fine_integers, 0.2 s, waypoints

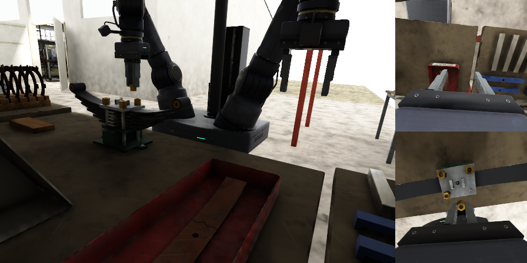R 371 -89 187, 0 0 -100, -6 -100 0, 18. L 393 414 222, 0 0 -100, -1 100 0, 66. Base. Camera 914 484 258, -82 -49 -28, -53 85 5
37054,-8918,18731,-31363,966,34,1834,39260,41445,22170,-144,31415,-22,6591,0,0,0

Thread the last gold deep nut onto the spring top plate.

38468,-11018,18312,-30758,-6171,9,1235,39245,41462,22168,-145,31415,-17,6591,-1,2,0
